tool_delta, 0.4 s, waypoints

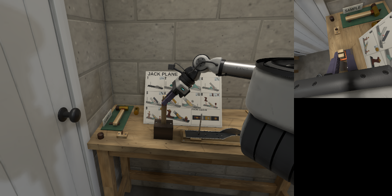R 76 290 644, -64 76 8, 12 -1 99, 18. Base. Camera 1294, -1 39 92, 100 1 0

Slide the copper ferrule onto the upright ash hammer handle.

R497500503500500500540 B499500500
